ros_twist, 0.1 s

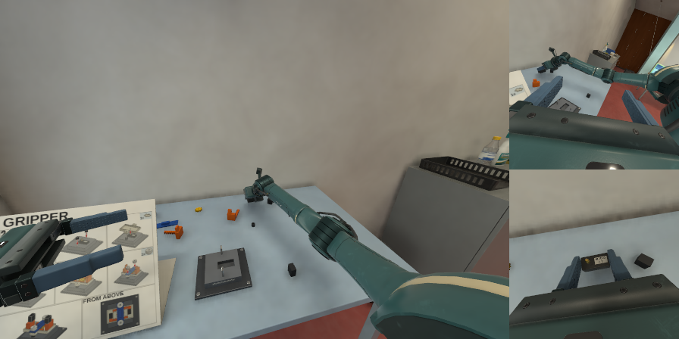R 753 -381 860, 73 -13 -67, -17 -99 0, 49. L 400 49 1110, 8 -99 -7, -99 -9 12, 110. Base. Camera 111 -44 1306, 81 -44 -39, -48 -88 0

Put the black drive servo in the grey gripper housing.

right_twist: {linear: {x: -0.004, y: 0.002, z: 0.006}, angular: {x: 0.00, y: 0.00, z: 0.00}}
right_gripper: {position: 0.039}
left_twist: {linear: {x: 0.000, y: 0.000, z: 0.000}, angular: {x: 0.00, y: 0.00, z: 0.00}}
left_gripper: {position: 0.110}
cmd_vel: {linear: {x: 0.000, y: 0.000}, angular: {z: 0.00}}
